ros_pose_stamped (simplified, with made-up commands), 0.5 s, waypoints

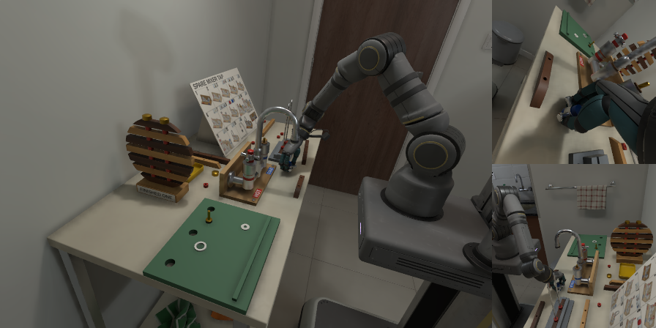R 414 -155 20, 0 0 -100, 50 87 0, 15, tips 12 23 104, 19 50 105, 5 52 106. Base. Camera 303 693 493, 27 -83 -49, -94 -34 6
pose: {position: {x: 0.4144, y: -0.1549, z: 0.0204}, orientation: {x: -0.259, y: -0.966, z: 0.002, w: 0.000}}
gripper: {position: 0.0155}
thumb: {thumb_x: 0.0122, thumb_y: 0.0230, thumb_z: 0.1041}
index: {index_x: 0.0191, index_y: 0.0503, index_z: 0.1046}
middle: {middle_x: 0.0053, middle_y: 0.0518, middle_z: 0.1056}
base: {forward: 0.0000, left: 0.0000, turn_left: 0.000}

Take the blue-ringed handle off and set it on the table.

pose: {position: {x: 0.4143, y: -0.1550, z: 0.0142}, orientation: {x: -0.258, y: -0.966, z: 0.003, w: 0.000}}
gripper: {position: 0.0005}
thumb: {thumb_x: 0.0122, thumb_y: 0.0310, thumb_z: 0.1020}
index: {index_x: 0.0191, index_y: 0.0463, index_z: 0.1036}
middle: {middle_x: 0.0053, middle_y: 0.0478, middle_z: 0.1036}
base: {forward: 0.0000, left: 0.0002, turn_left: 0.000}
